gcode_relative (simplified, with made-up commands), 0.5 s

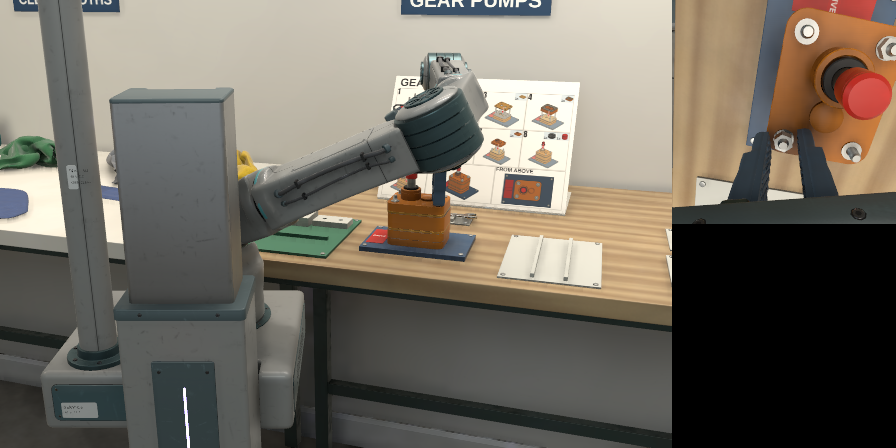R 296 -372 102, -1 1 -100, 100 -2 -1, 20. Camera -1068 -212 492, 95 2 -31, 2 -100 -1

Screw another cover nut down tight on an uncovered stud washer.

G91 G1 X0.0 Y0.4 Z0.6 A-0.7 B0.2 C-62.0 S0.1
